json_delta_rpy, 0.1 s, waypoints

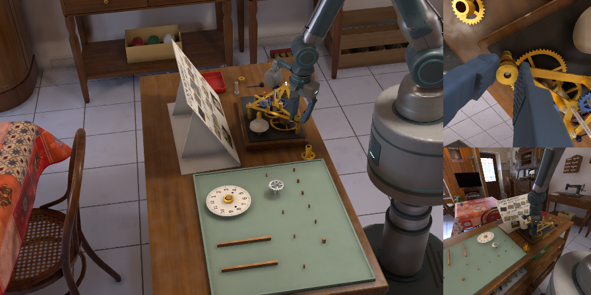R 421 -33 99, 8 -6 -99, 81 -58 10, 23. Base. Camera 554 1607 1242, 5 -79 -61, -100 -3 -5

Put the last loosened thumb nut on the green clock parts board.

{"arm": {"position": {"x": 0.7, "y": 4.1, "z": -0.2}, "rotation": {"roll": 0.1, "pitch": 0.0, "yaw": 23.5}, "grip": 0.00}, "base": {"forward": 0.4, "left": 0.8, "turn_left": 0.0}}
